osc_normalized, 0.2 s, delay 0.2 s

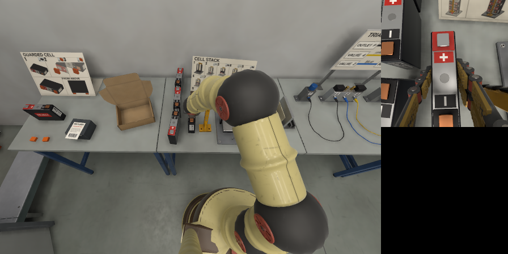R 604 296 109, 49 8 -87, 16 -99 0, 44. Base. Camera 44 207 894, 50 9 -86, 17 -98 0

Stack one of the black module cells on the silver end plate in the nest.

[-0.018, 0.022, 0.156, -0.035, -0.007, 0.048, 0.47, 0.000, 0.000, 0.000]
